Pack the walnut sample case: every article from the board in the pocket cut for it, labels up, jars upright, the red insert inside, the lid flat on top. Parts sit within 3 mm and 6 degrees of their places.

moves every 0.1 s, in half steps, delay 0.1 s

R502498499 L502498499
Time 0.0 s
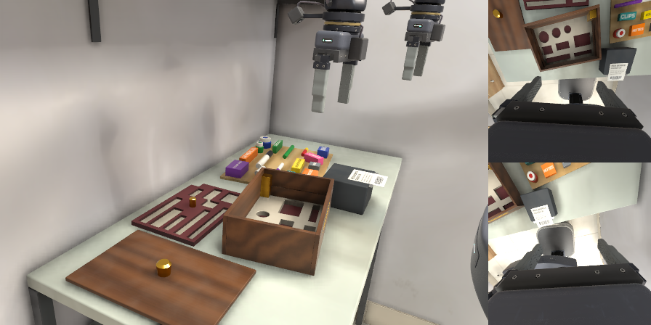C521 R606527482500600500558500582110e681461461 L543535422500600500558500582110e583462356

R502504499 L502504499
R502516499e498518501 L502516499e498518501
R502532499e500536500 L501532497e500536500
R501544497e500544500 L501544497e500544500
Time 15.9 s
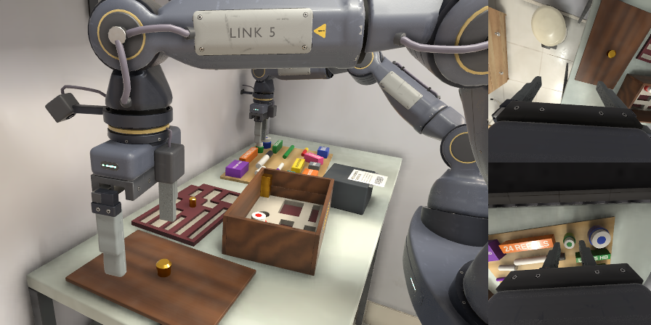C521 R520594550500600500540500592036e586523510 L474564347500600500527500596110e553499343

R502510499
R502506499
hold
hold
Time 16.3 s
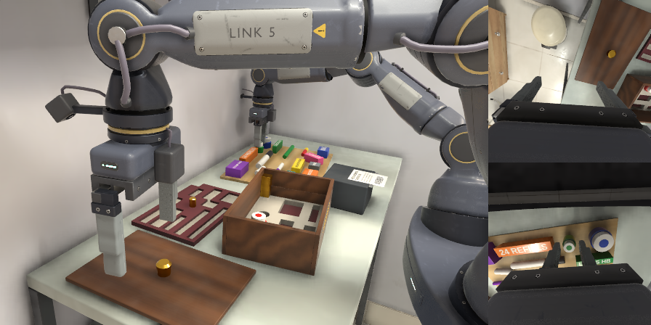C521 R520597551501600500540500592034e586524510 L475564347500600500527500596110e553499343

hold
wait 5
R501498497
hold
hold
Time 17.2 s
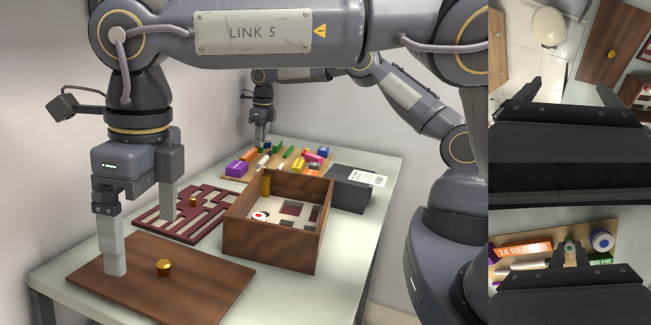C521 R520597550501600500540500592021e586524510 L475564347500600500527500596110e553499343

hold
R502472499
R502444496
R502418487
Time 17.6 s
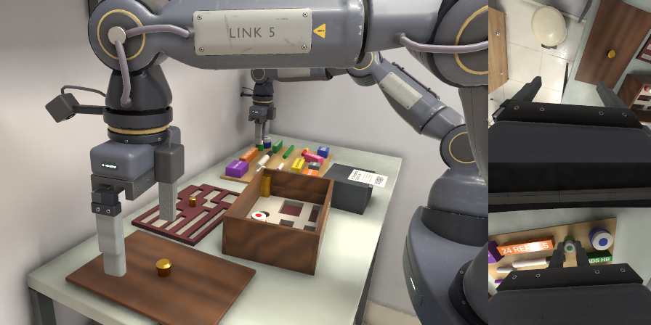C521 R520591550500600500540500592021e586522509 L474564347500600500527500596110e553499343

R502408473
R500416443
R500436416
R500456397
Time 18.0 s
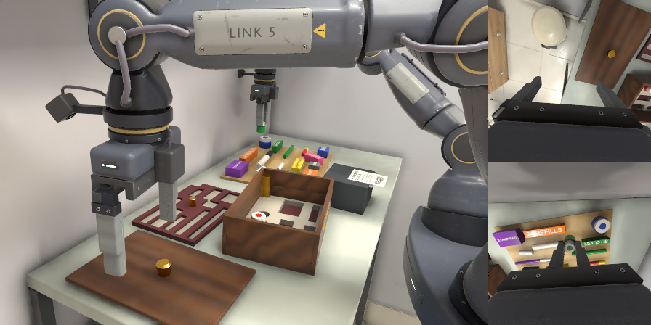C521 R520574539500600500540500592021e589511503 L475564347500600500527500596110e553499343

R499472392
R498482391
R497488389
R499492385
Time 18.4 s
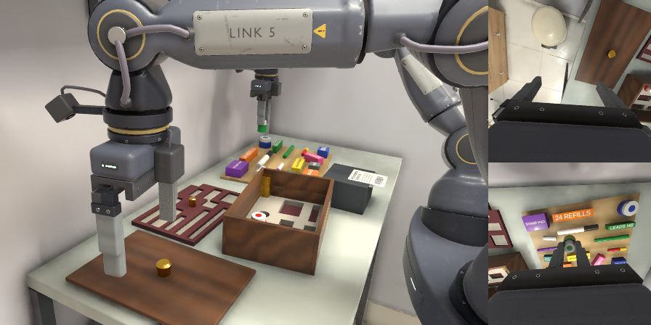C521 R519570515500600500540500592021e594501495 L475564347500600500527500596110e553499343

R499496388
R499498388e500484474
R498500386
R498498391
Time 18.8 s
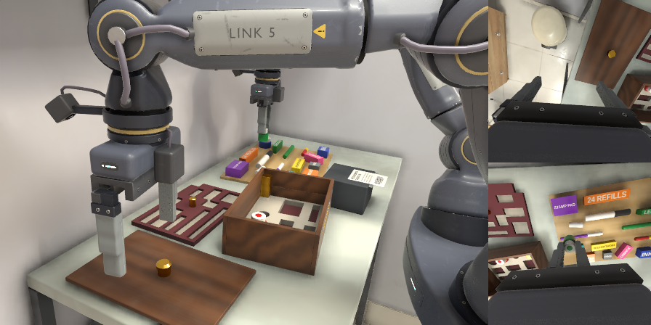C521 R518570490501600500540500592021e595496488 L474564347500600500527500596110e553499343

R498498386
R499498388
R501498387
R500498390
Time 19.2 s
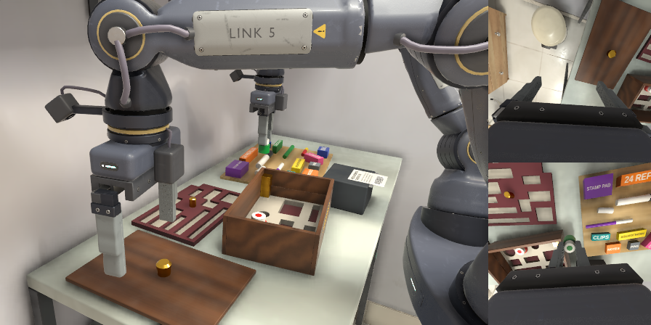C521 R517569465500600500540500592021e593494480 L474564347500600500527500596110e553499343

R499502388
R498508386
R499516395
R499538423
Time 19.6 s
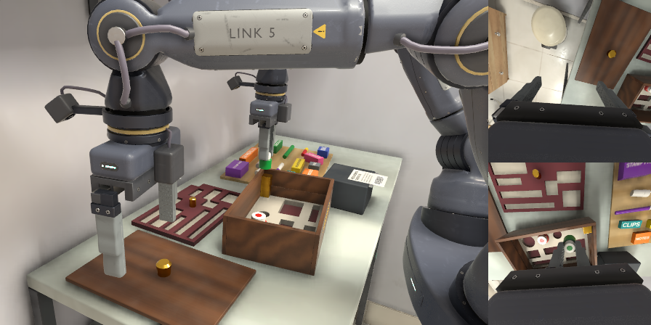C521 R517572441501600500540500592021e587494471 L474564347500600500527500596110e553499343

R500562455
R501576483e468524498
R502580496
R504566502
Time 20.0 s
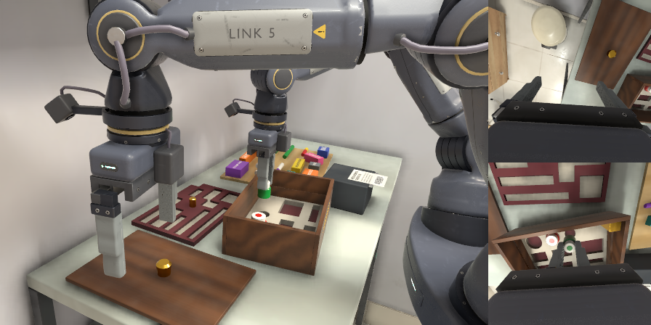C521 R517587435501600500540500592021e581499469 L474564347500600500527500596110e553499343

R504540502500500500500
R503518501
hold
hold
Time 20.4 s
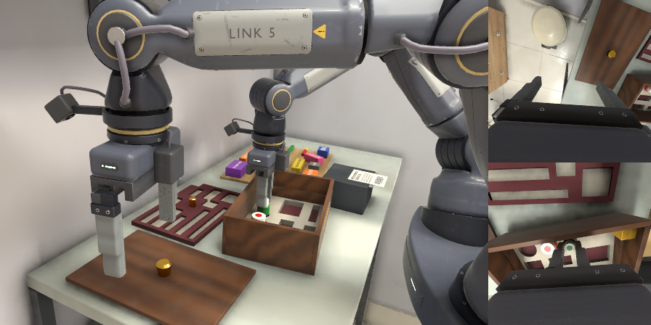C521 R517593435501600500540500592021e579500468 L474564347500600500527500596110e553499343

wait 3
R502498503
hold
R502498503
hold
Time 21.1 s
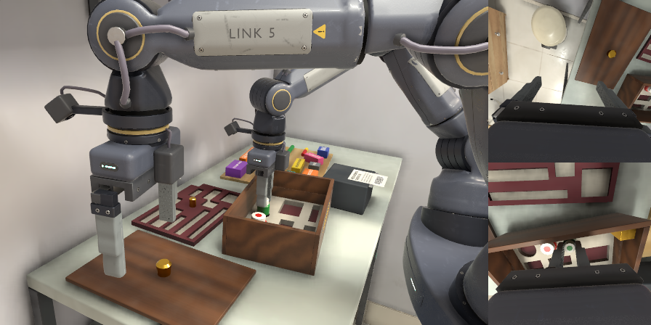C521 R517593436501600500540500592021e579500469 L474564347500600500527500596110e553499343

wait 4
R503500501499500503500
hold
R503500501
R502500499501500502500
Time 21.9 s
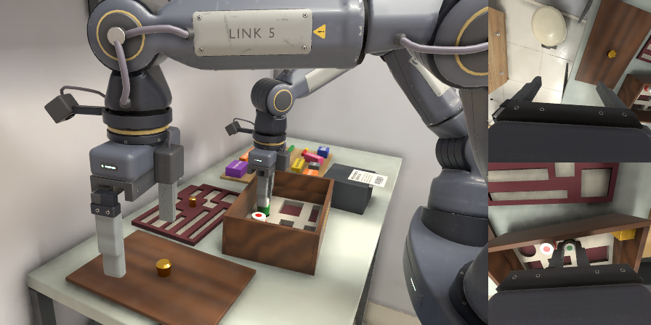C521 R517593436500600500540500592021e579500469 L474564347500600500527500596110e553499343

R502504499
R501506502
R501514502
R503516501
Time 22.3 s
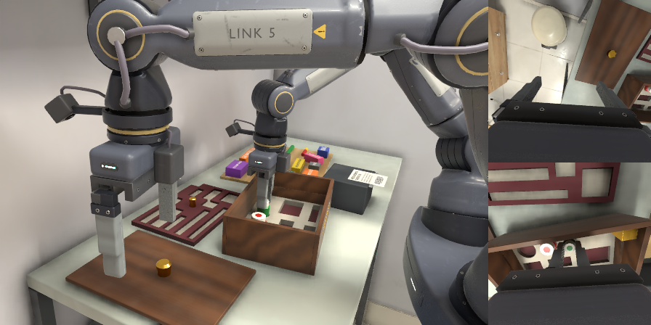C521 R517594435499600500540500592021e579500468 L474564347500600500527500596110e553499343

R503512501
hold
hold
hold
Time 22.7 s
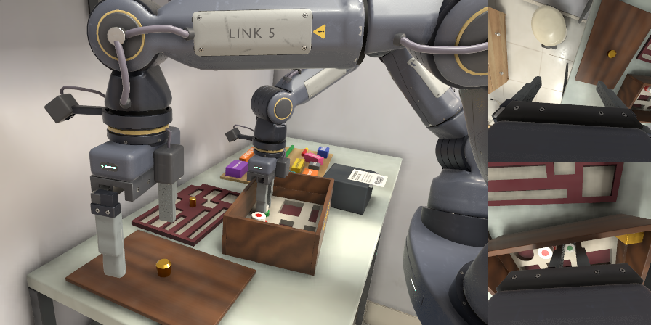C521 R517597435499600500540500592021e578501468 L474564347500600500527500596110e553499343

R503498501500500500504
hold
hold
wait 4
R501476502
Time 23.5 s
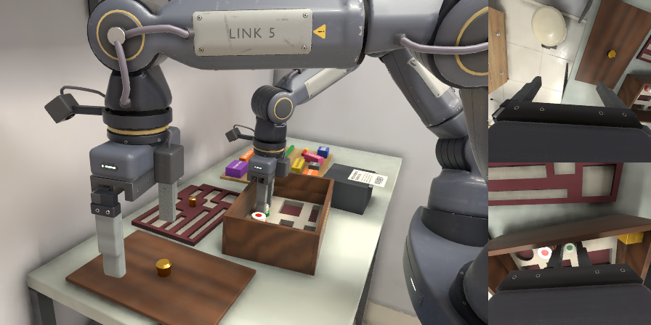C521 R517597435499600500540500592025e578501468 L474564347500600500527500596110e553499343

R501450502
R502428499
R505424504
R516432530500506500500
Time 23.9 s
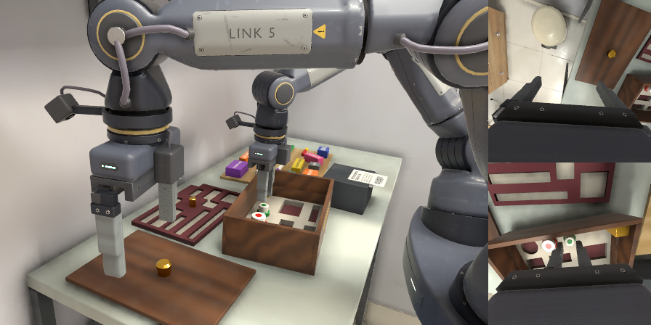C521 R517585435499600500540500592025e583497469 L474564347500600500527500596110e553499343

R530446557500510500517
R540470579500512500500
R545486592500512500500
R548494597499512498500
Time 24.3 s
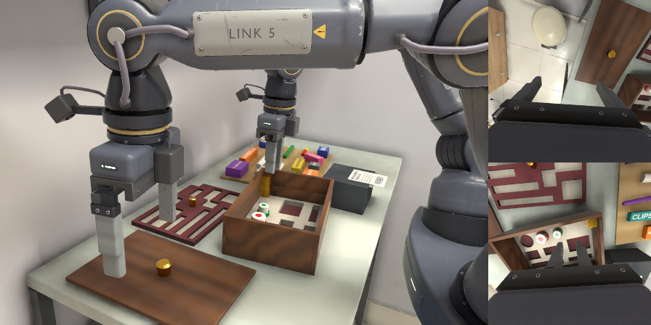C521 R523576449499600500547500588033e595491476 L474564347500600500527500596110e553499343

R547498595499512498500
R546500594500512500500
R547500595500512500500
R547498595500512500500
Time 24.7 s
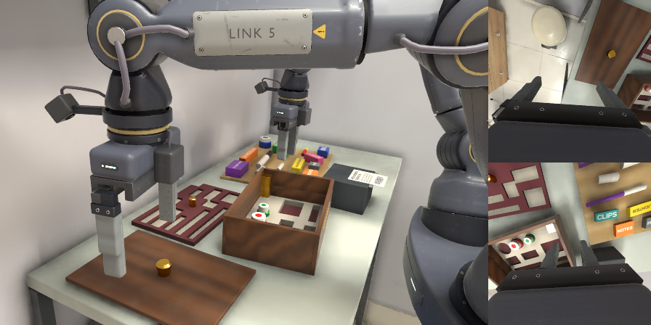C521 R533576469499600500554501584042e607488483 L474564347500600500527500596110e553499343

R547498595502512499500
R547498595502512499500
R548500597500512500500
R546500596500512500500
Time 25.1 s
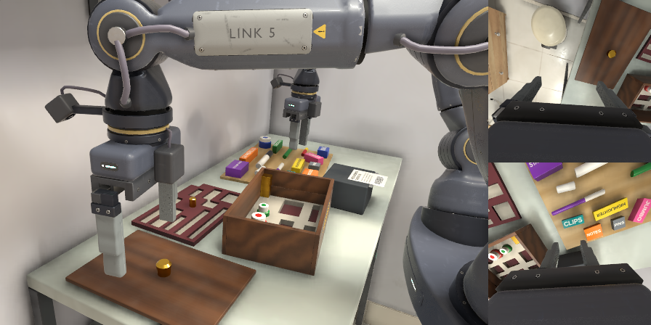C521 R543575490499600500562501579042e617487487 L475564347500600500527500596110e553499343

R546504596500512500500
R545508592500512500500
R546512594502512499500
R547522591502512499500
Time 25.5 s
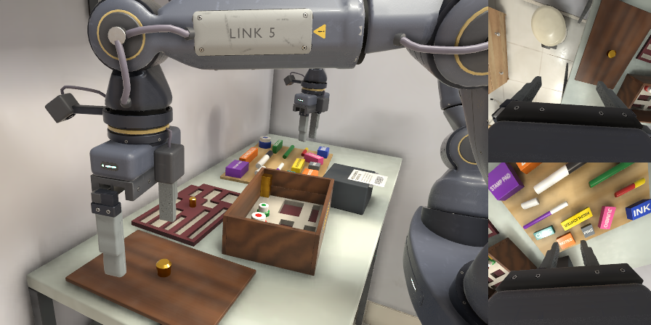C521 R553577511499600499569501573042e622487489 L475564347500600500527500596110e553499343

R545532588500512500500
R533542569500512500500
R524550551502512499500
R515546528502510499500e488516522
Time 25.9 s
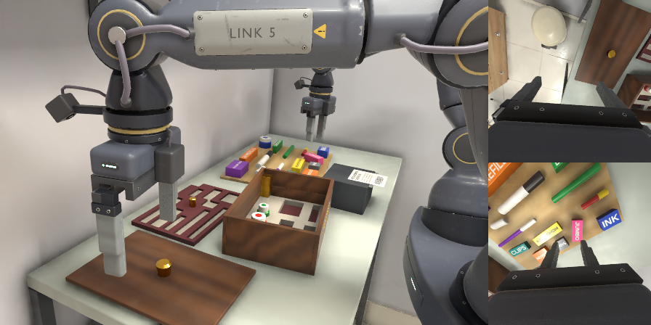C521 R561585528500600499575501566042e620489493 L475564347500600500527500596110e553499343

R508532509
R504516502
hold
hold
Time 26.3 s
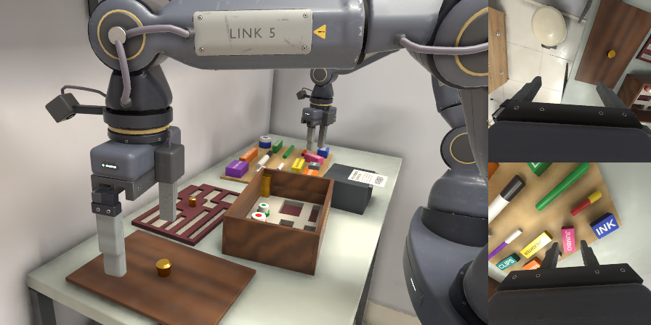C521 R563591531500600500577500564042e619491496 L475564347500600500527500596110e553499343

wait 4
R501498497
hold
hold
hold
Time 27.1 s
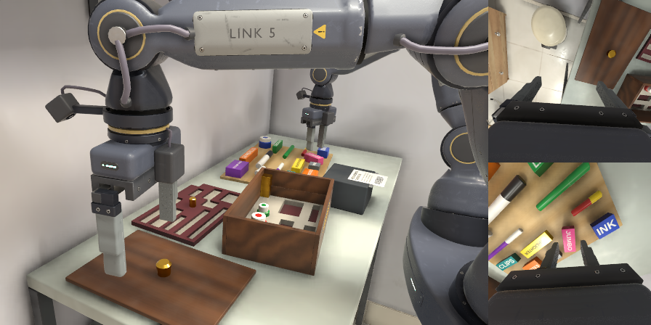C521 R562591531500600500577500564042e619491495 L475564347500600500527500596110e553499343

R501518497
R500536496500502500500
R501538494
R502528496500500500483
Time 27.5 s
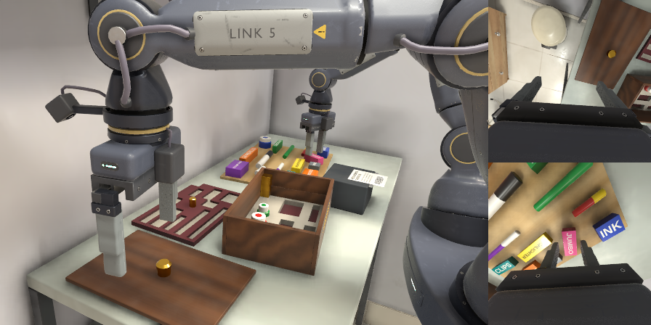C521 R562597530500600500578500563042e616492497 L474564347500600500527500596110e553499343

R502516499
hold
R502502499
R502500499
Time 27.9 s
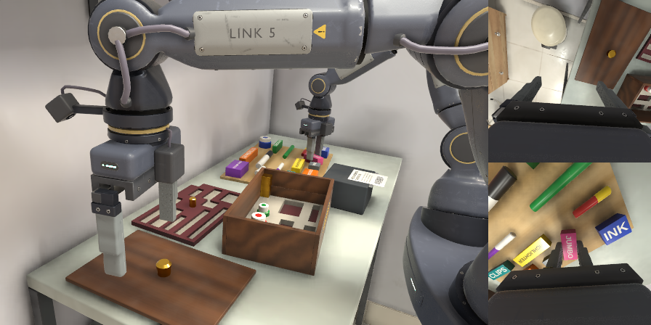C521 R562599530500600500577500563027e616493498 L475564347500600500527500596110e553499343

hold
R502500499500500500497
R502500499500500500497
R502500499500500500497
R502496499
R502476499
R500448500501502502500
R497420492501508502500
R495408477500514500500
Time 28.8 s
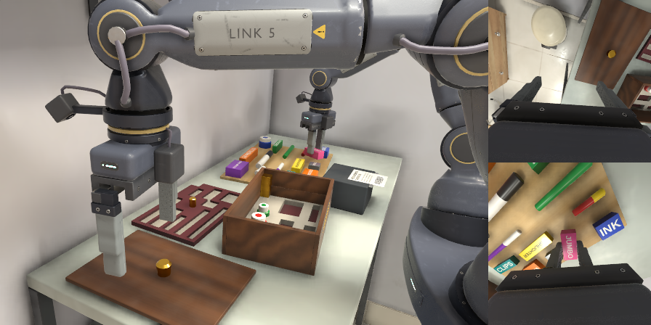C521 R562589530500600500579500561027e620490494 L475563347500600500527500596110e553499343

R485416448500520500500
R475432421500524500500
R472456405499526498500
R470470399497526499500
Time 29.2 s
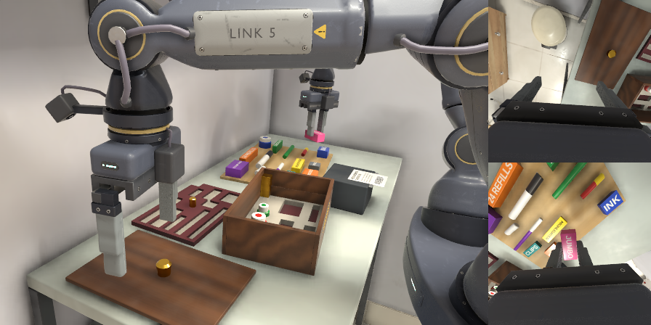C521 R557575514500600500588500547027e625486488 L475564347500600500527500596110e553499343

R468482395498526501500
R467488393500526500500
R469494392500526500500
R469496392500526500500
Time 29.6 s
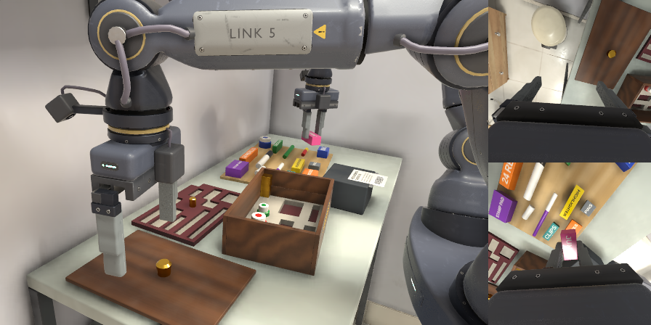C521 R550572491500600500596500529027e623485484 L474564347500600500527500596110e553499343

R467498393498526501500
R466500392498526501500
R468500395498526501500
R467498393500528500500
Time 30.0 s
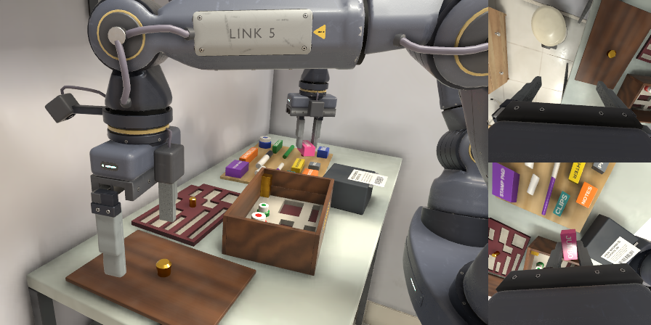C521 R542572468500600500600500510027e614485480 L474564347500600500527500596110e553499343

R467498393500526500500
R469498392498526501500
R468500395498526501500
R468500395500526500500e443512458
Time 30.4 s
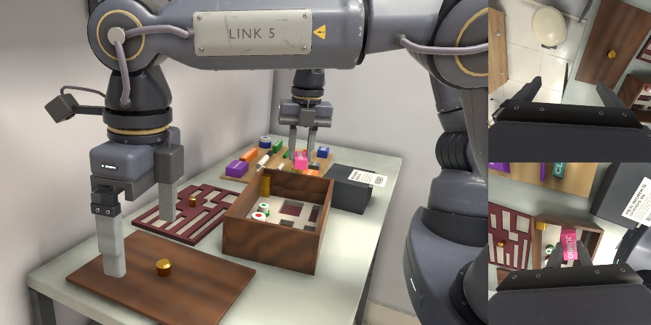C521 R535572445500600500600500490027e603486472 L474564347500600500527500596110e553499343

R468508395500526500500
R469518401498526501500
R479540428498522501500
R489562460498516501500
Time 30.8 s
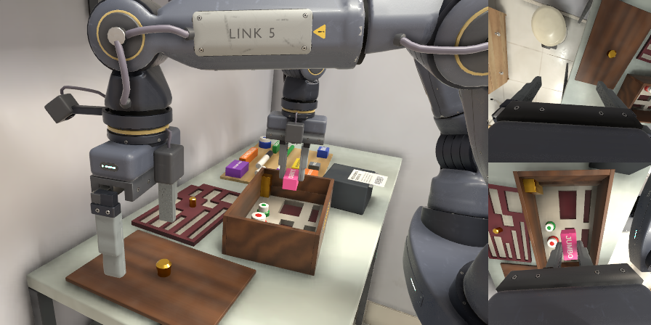C521 R528577424500600500596500472027e591490461 L474564346500600500527500596110e553499343

R497576483
R501578497
R502562503
R502538503
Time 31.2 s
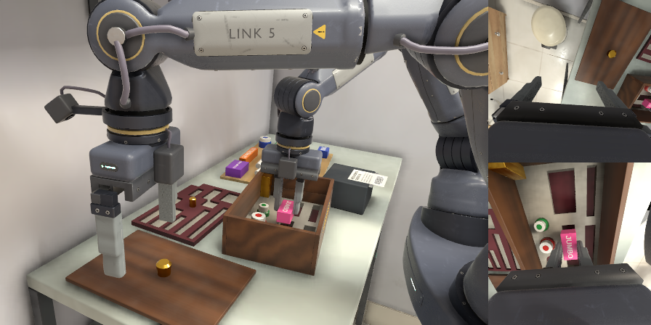C521 R527593422500600500595500469027e585494457 L474564347500600500527500596110e553499343

R503518501
R503504501
hold
hold
hold
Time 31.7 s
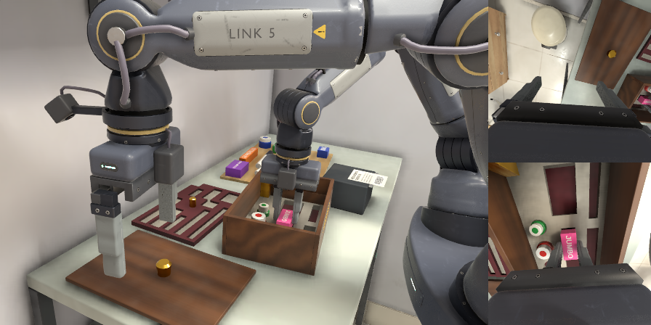C521 R528595422500600499595500469027e584494457 L474564347500600500527500596110e553499343

hold
hold
R502498503
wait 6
R503500501
R502500499498502501500
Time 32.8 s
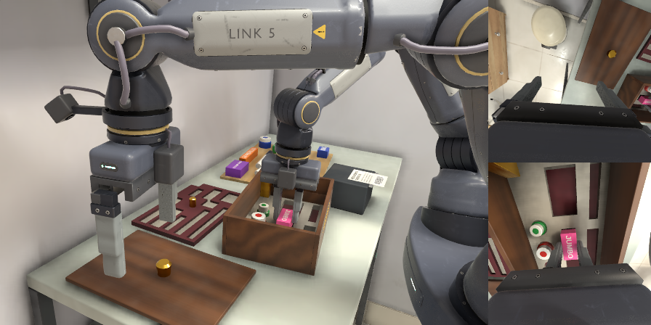C521 R528595422500600499595500469027e584494457 L474564347500600500527500596110e553499343

R502504499
R501508502
R501514502
R503516501
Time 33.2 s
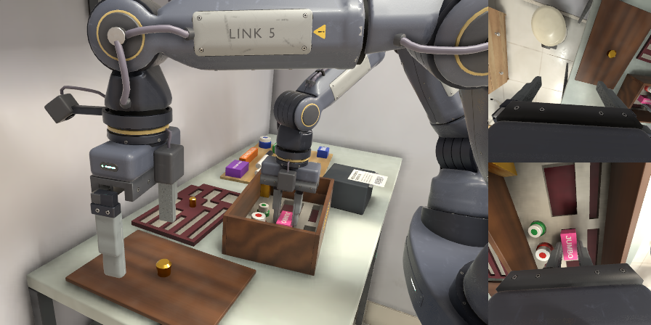C521 R527597422500600499595500468027e583495457 L474564347500600500527500596110e553499343

R503510501
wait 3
R501498502500500500503
hold
hold
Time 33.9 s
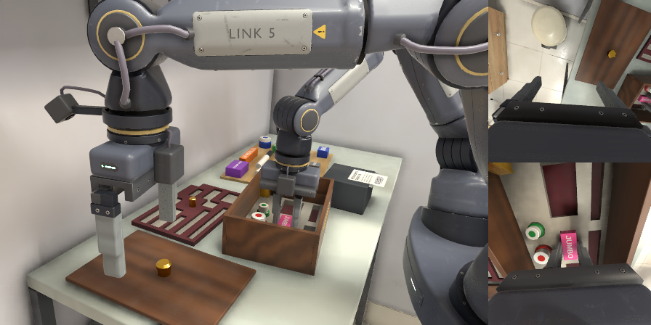C521 R527599422500600499595500468027e582496457 L474564347500600500527500596110e553499343

hold
hold
hold
R503476501
R503450501e517486513
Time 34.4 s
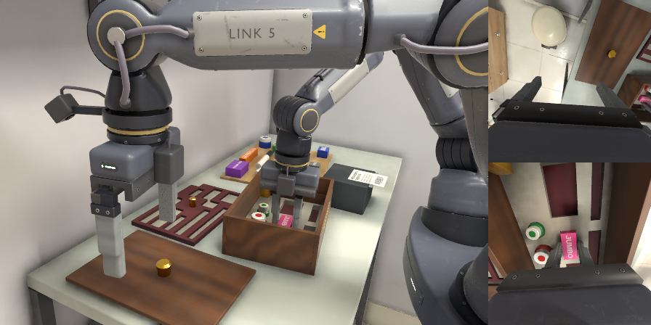C521 R527597422500600499595500468030e583495457 L474564347500600500527500596110e553499343

R503426501e527482516
R500416507
R494422528
R486440553500500500530
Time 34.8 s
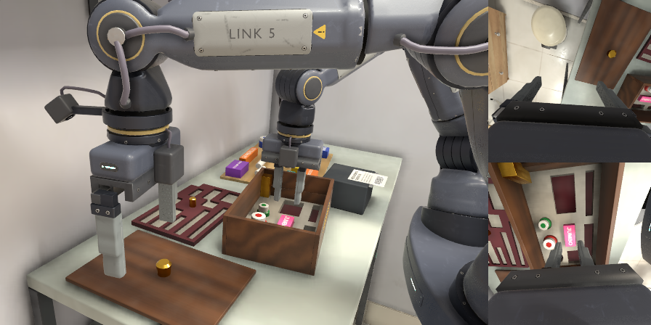C521 R527581424500600499595500468030e590491461 L475564347500600500527500596110e553499343

R477462580
R470480596502502499500
R469494602
R469498602
